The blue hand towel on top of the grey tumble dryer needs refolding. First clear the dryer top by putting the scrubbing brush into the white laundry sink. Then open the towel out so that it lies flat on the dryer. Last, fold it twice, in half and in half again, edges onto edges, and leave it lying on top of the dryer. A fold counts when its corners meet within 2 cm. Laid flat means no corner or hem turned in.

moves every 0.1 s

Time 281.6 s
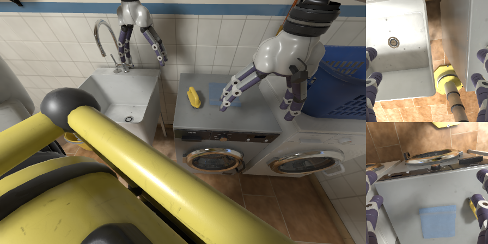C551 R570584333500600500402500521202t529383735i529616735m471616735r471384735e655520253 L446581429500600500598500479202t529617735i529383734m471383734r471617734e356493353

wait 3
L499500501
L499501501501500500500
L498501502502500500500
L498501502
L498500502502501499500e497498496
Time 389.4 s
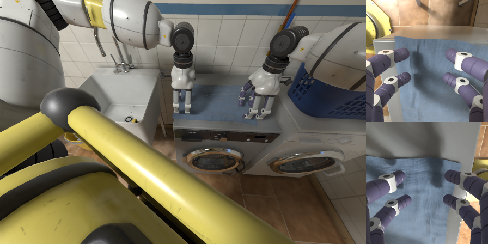C551 R595627371500600500494500400075t530445734i529546734m471546734r471454734e649538265 L502627381499600500506500600074t529550735i529451735m471450735r471550735e387518382

R500502500t500509499i500491498m500491498r500509498 L500502500
R500505500t500501500i500503500m500503500r500497500 L500504500
R500508500t500500501i500504501m500504501r500496501 L500508500500501499500
R500511500t500499500m500506501 L500512500
R500512500i500504501r500496501 L500512500
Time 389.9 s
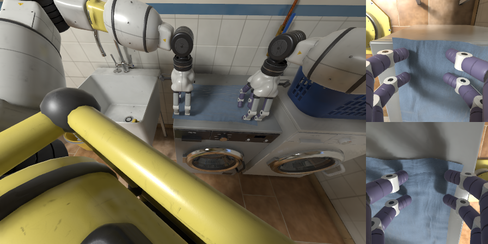C551 R595630371500600500494500400074t530450735i529549735m471549735r471451735e649540265 L502631381500600500507500600075t529550735i529450735m471450735r471550735e387520383

R500511500 L500510501
R500507500 L500506501
hold
R500501500
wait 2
R500502501i500501500 L500502500
hold
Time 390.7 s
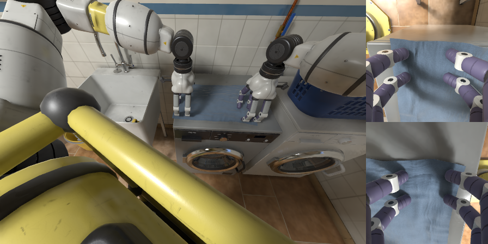C551 R595633371500600500494500400075t530450734i529550734m471550734r471450734e649542266 L502633382500600500507500600075t529551735i529450734m471450735r471550735e387521383

R500503500r500499500 L500503500
R500504500 Li500499500
R502504500 L501503499
R505504499 L503503496t500499500
R509504498 L506503493
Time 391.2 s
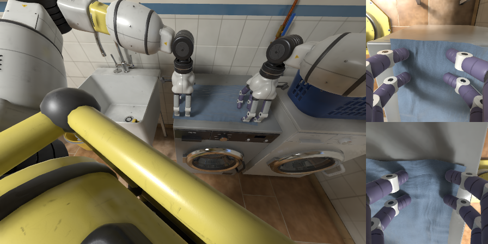C551 R596633371500600500494500400075t530450734i529550734m471550734r471450734e649542266 L503633381500600500507500600075t529551735i529450734m471450735r471550735e388521384

R512504497r500498501 L508504491
R513504497i500501501 L508503490i500498501
R513504497 L508503489t500499499m500499500
R514504497 L509504489
R515504497 L509503490i500497501
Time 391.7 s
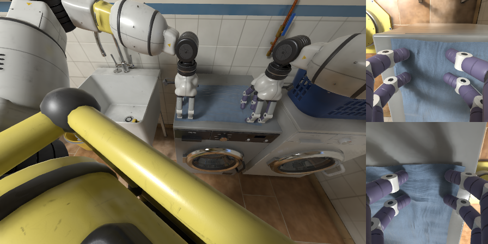C551 R602633369500600500494500400074t530450734i529549734m471550734r471449735e653542263 L507633376500600500507500600072t529550734i529452734m471451734r471551735e393520385

R514504497 L509503490
R513504497r500501500 L509503490t500501501i500496502m500498500
R513504497i500503501 L508503490i500495502r500499500
R512504497 L507503491
R509504498i500503502 L506504493
